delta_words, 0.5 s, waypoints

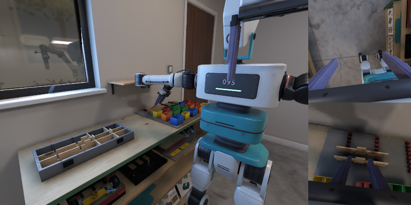R 30 346 1252, -41 82 40, 70 0 72, 46. L 235 30 299, 0 100 0, -73 0 69, 128. Base. Camera 443, 0 26 97, 100 2 0

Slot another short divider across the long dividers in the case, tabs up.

R left 13 down 25 away 16 tipaway 0 L right 0 B500500500
